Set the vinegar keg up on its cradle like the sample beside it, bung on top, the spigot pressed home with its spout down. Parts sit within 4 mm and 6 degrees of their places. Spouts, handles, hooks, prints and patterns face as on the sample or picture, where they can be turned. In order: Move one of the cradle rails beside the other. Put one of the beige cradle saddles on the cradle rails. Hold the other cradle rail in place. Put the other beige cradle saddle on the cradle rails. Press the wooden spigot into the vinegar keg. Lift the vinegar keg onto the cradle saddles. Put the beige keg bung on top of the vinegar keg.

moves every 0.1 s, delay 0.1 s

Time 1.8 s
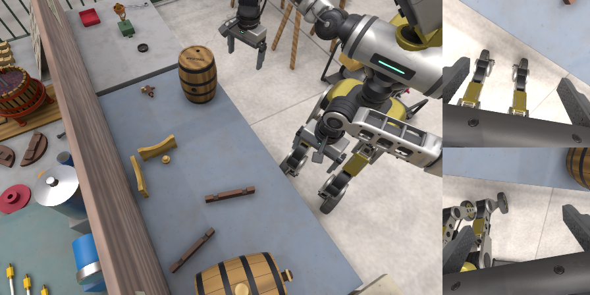C560 R517650421500600500426500567110e537608489 L564671338500600500426500567110e627616302

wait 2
R501500499499501500500
R502501498498503499500
R503501496498504498500
R505501494497506497500
R506501492495508496500
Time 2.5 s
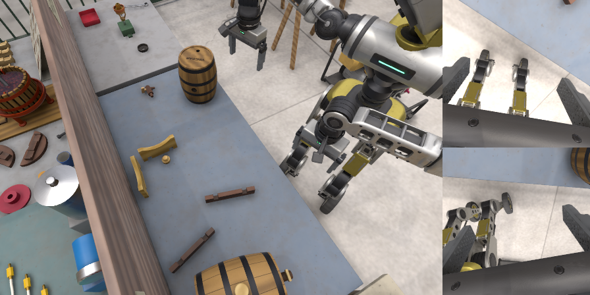C560 R518650419502600497429504571110e537608489 L564671338500600500426500567110e627616302

R507501490494509495500
R509501489494511494500
R510500488494513493500
R512499486493515492500
R513498484492516490500
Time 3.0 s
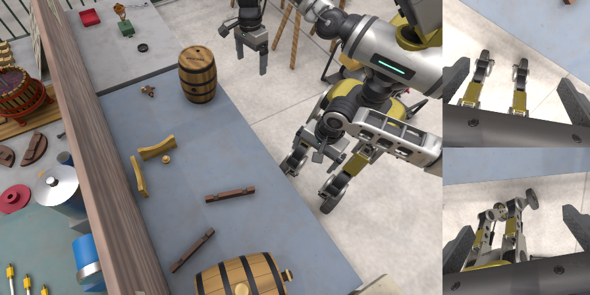C560 R523650413512598484448519583110e538609490 L564671338500600500426500567110e627616302

R513497483492518488500e501505503
R514496481492519486500e500506502
R515494480492520484500e500506502
R516491480493522482500e501505503
R516489479493523480500e501505502
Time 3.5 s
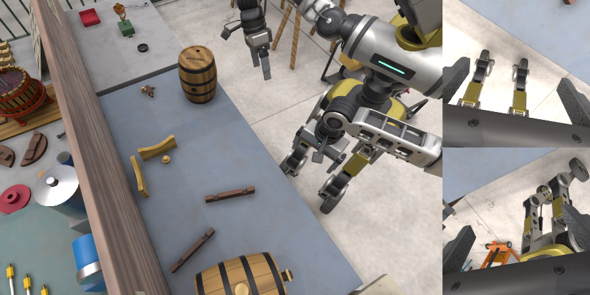C560 R531648403527589463488541591110e538612491 L564671338500600500426500567110e627616302

R515487478494524478500e501506503
R515484477495525475500e500507502
R514481477495525472500e500507502
R513479478496524469500e500507502
R511476479497524466500e501505502
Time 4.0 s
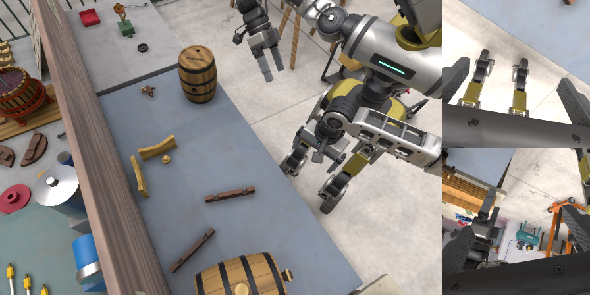C560 R539639391542567439550539577110e538615492 L564671338500600500426500567110e627616302

R509474480499524464500e500507501
R506473480500523461500e499509501
R504471481501521458500e499507501
R501470483502520456500e499505499
R497470485503518454500e499506500
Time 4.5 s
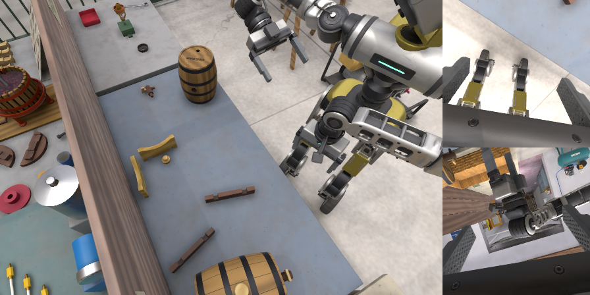C560 R543625381549537421587490549110e538619492 L564671338500600500426500567110e627616302

R494471486503516452500e498509500
R491472487504515450500e499508501
R488474488505512448500e498505499
R485477490505510447500e498506500
R481480491505509446500e498506499
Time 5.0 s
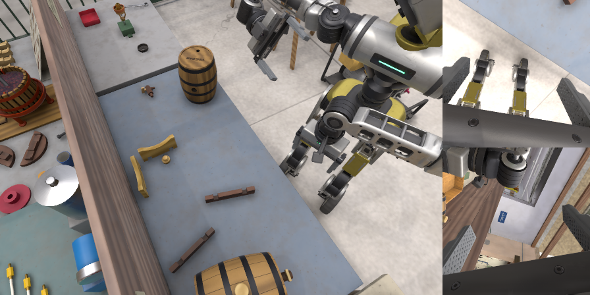C560 R539608373538498408541411519110e537623492 L564671338500600500426500567110e627616302

R479482492504507445500e497506498
R477486492503505444500e496506497
R474491492503505443500e495506497
R471496491503505441500e494505495
R467501489502505439500e492504493
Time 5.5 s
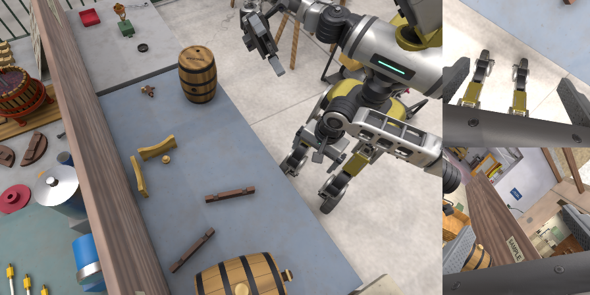C560 R525601368512478403441420511110e535626491 L564671338500600500426500567110e627616302

R464511487503507437500e490503491
R463521486505510440500e488502488
R468529485507512449500
R474535486511513458500
R481540488515512466500e486497482
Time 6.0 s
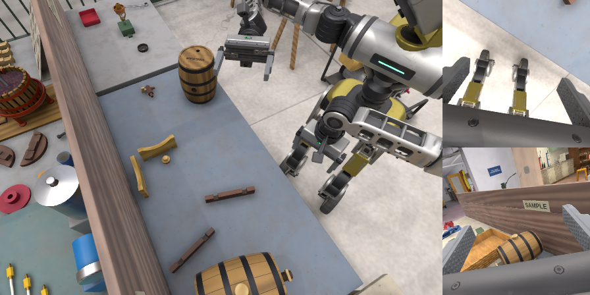C560 R507611360476496403404513523110e529628485 L564671338500600500426500567110e627616302

R489543491518510473500e487494483 Le500498501
R497543495520508478500e489493482
R504542498522506482500e489493482
R509541502523505484500e490491481
R513537507524503486500e491490482
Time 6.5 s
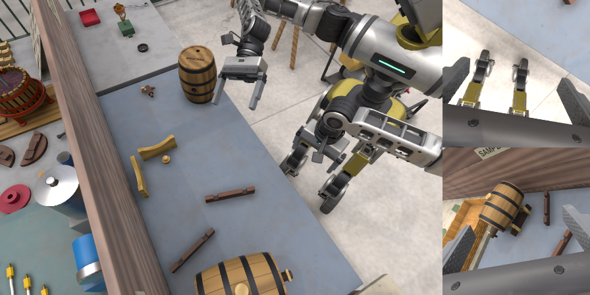C560 R505635357469544416422539549110e522625475 L564671338500600500426500567110e627616302

R516533511524501487500e492491483
R519530514524500489500e493490484
R520526516523499490500
R520520518522499491500
R519516520521498492500
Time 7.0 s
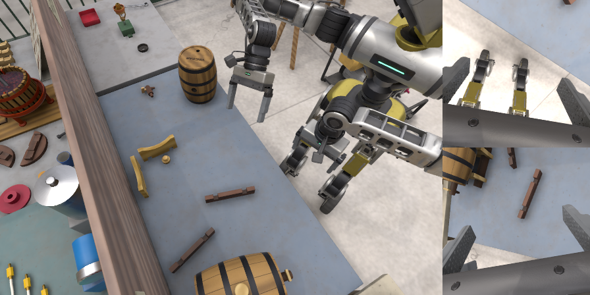C560 R515651364482582445431529566110e518620466 L564671338500600500426500567110e627616302

R519512521520497493500
R517509520518497494500e498488488
R515506519517497495500
R514503519516497496500
R512502517514497496500
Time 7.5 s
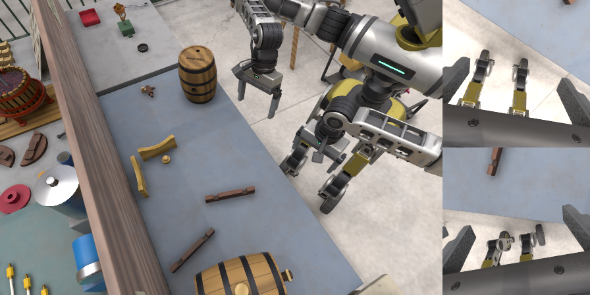C560 R524657375494597478429512570110e517615459 L564671338500600500426500567110e627616302

R510500515511498496500
R508499513510498497500
R507499511508498498500
R505499508506498499500
R503499506504499499500
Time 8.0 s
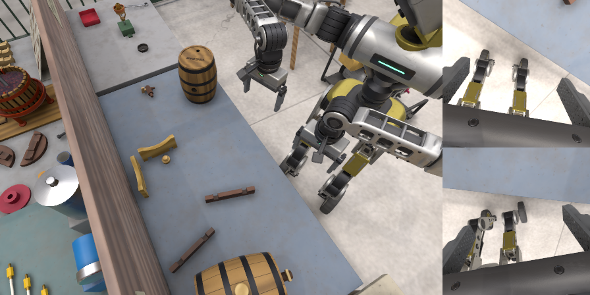C560 R529657383499600497427502568110e516613455 L564671338500600500426500567110e627616302

R501499503503500499500
R501500501
hold
hold
hold
B503500497
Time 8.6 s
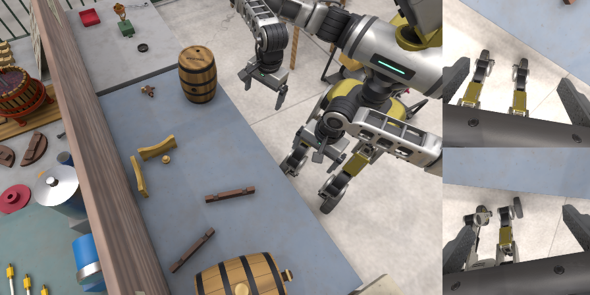C560 R529656384500600500426500568110e516612454 L564671338500600500426500567110e627616302

B513500489
B526499478
B539499467
B549498458
R499500500 L499500500 B556498452
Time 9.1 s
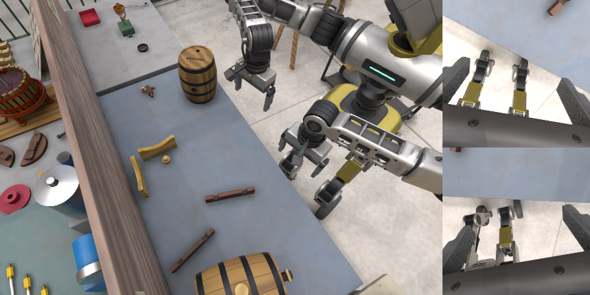C560 R519656383500600500432500573110e512612454 L550671334500600500432500573110e613616295

B559497449
B560497448
B557497451
B550498456
B540499464
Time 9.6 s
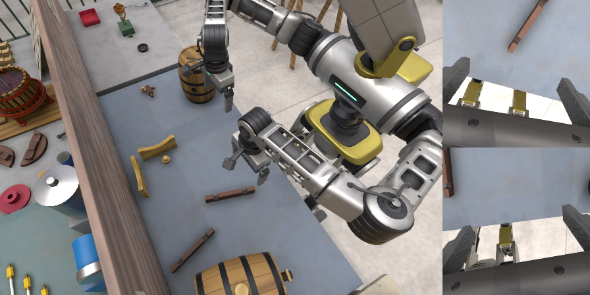C560 R492656385500600500447500585110e499612456 L513671331500600500447500585110e568616280

R501500501 L501500501 B529499475
B516499486
R501500500 L501500500
R502499500 L502499500
hold
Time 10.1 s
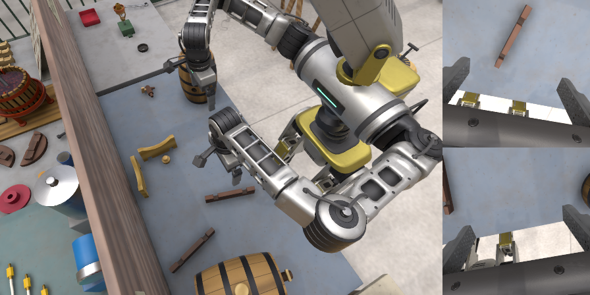C560 R483656387500600500453500588110e494612457 L500671331500600500453500588110e547616277

hold
hold
hold
hold
L493508489497498503460
L486516478495497506460
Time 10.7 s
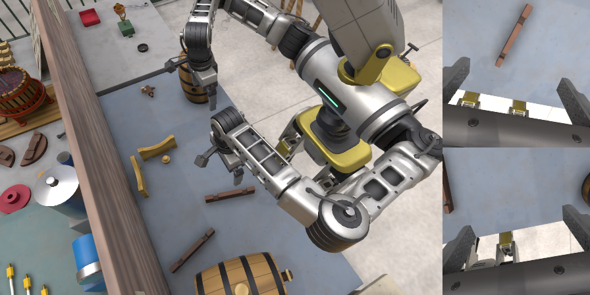C560 R483656387500600500453500588110e494612457 L501671331500600500453500588110e548616276

L481523468493496508460
L478527462491495510462
L476528460491494511500
L475528460491494512500
L476529460491494512500
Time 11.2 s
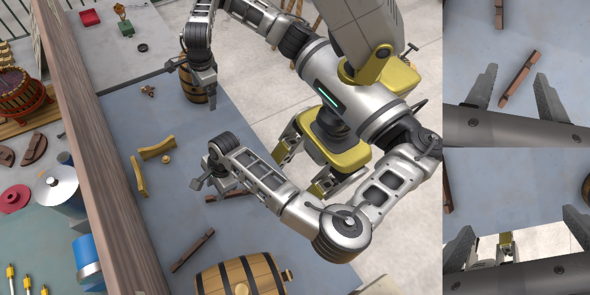C560 R483656387500600500453500588110e494612457 L490684313485598485445504583042e550620272

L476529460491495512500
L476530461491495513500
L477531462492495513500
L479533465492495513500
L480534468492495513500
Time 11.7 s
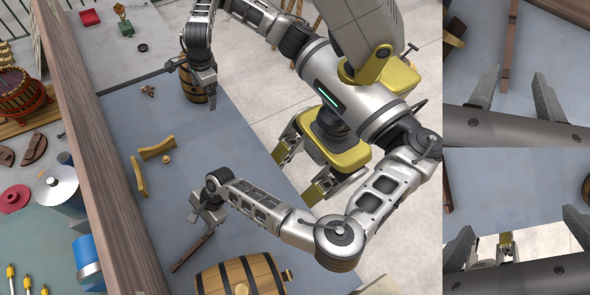C560 R483656387500600500453500588110e494612457 L477701291466588467436504576042e551629270

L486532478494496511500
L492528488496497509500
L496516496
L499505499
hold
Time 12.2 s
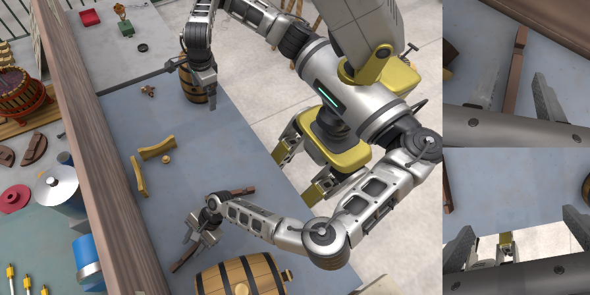C560 R483656387500600500453500588110e494612457 L471716280454577456430500572042e551639272

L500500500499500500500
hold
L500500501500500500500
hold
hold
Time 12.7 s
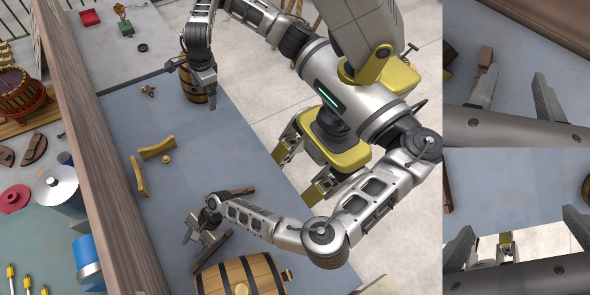C560 R483656387500600500453500588110e494612457 L471716280454577455430500572042e550639272

hold
L513497498
L528495497
L540493496
L545494497
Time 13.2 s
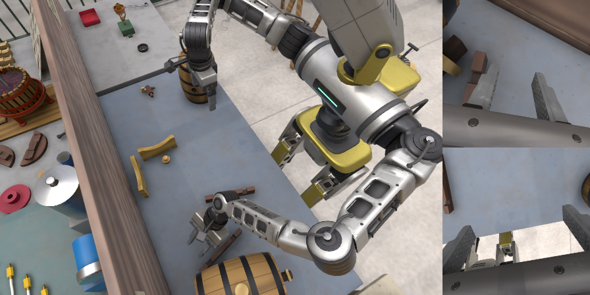C560 R483656387500600500453500588110e494612457 L477715280454577455430500572042e554638268

L538502497
L526509498
L514509499
hold
hold
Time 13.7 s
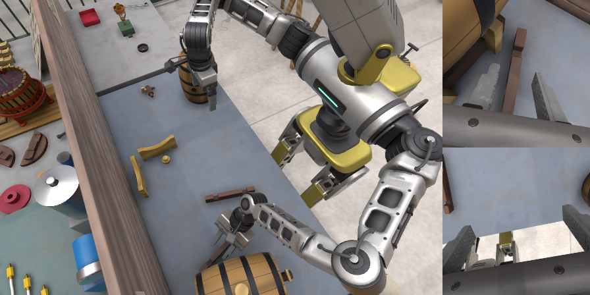C560 R483656387500600500453500588110e494612457 L494716279454577455431500572042e563637260

hold
L500509501
L501519502
L501525502
L500525501
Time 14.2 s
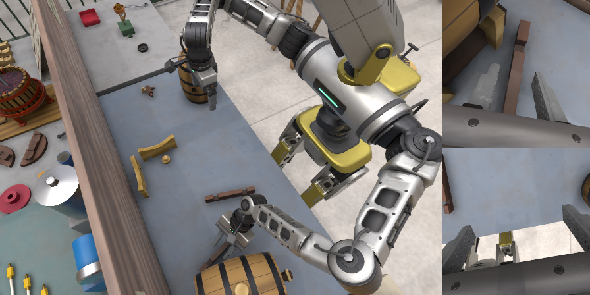C560 R483656387500600500453500588110e494612457 L494721280454577455430500572042e562639261

L500521500
L500515500
L500508501
L500502500
hold
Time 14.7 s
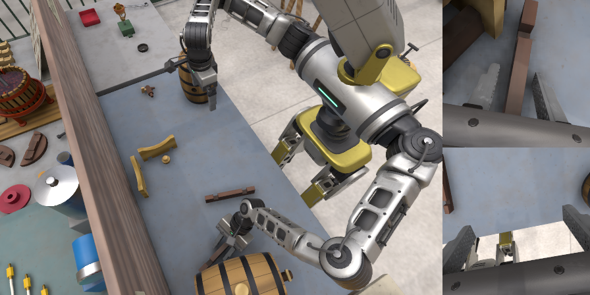C560 R483656387500600500453500588110e494612457 L494730280454577455430500572042e561646263

L500499500500500500460
L500499500500500500460
L500500500500500500470
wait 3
L500486500
L500471503500501500500
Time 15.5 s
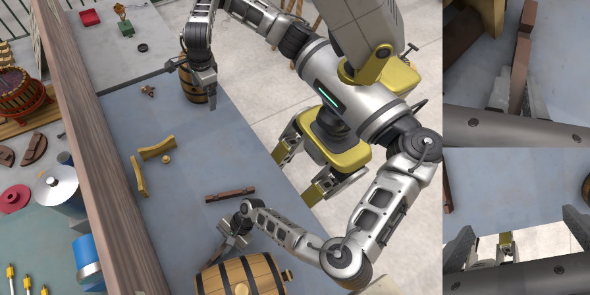C560 R483656387500600500453500588110e494612457 L494730280454577455430500572015e561645263

L500462514500505500500e499473495
L502463528501509499500e496474499
L502474542501511499500
L502487552500511499500
L503495556500511500500
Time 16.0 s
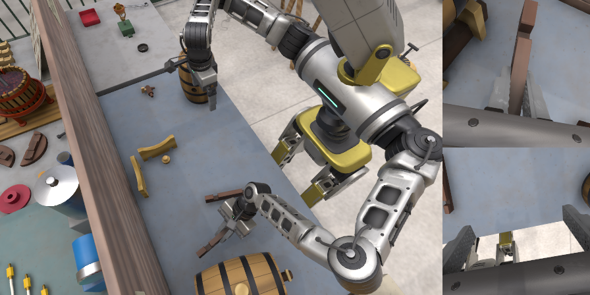C560 R483656387500600500453500588110e494612457 L495713291450578462439500580015e560635262

L503498557501511500500
L503501556501511500500
L504504556500511500500
L503505556500511500500
L503507555500511501500
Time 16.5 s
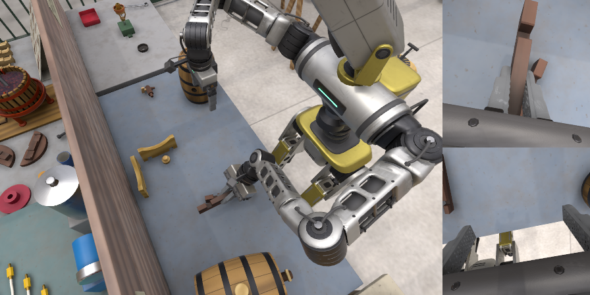C560 R483656387500600500453500588110e494612457 L496712323443578473458500591015e547638276

L504511555500511501500
L504515551500511501500
L502520537500509501500
L501523522500507501500
L501516510
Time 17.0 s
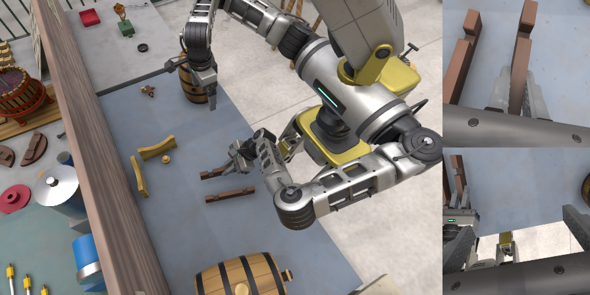C560 R483656387500600500453500588110e494612457 L497720350438577485476500597015e539646294

L501505503501502500500
hold
L500499499500500500500
L500501499
L499508500499500500500
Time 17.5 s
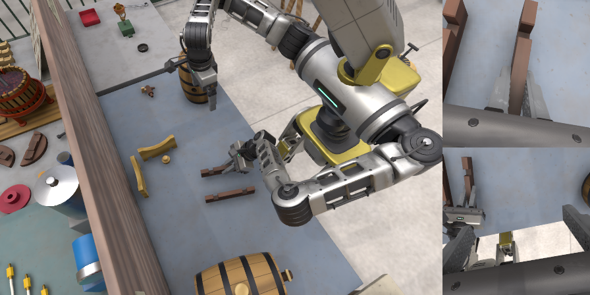C560 R483656387500600500453500588110e494612457 L497724353437577488480499598015e539648296

L499515500
L500514500
L500510500500500500527
L500505500
hold
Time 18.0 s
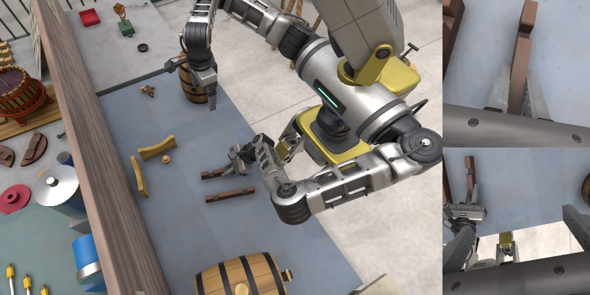C560 R483656387500600500453500588110e494612457 L497729353437576487480500598030e540652298

hold
hold
hold
R489509498499500501460 L500489500
R477519496499500503460 L500476499
R467527495499500504460 L503466498500500499500
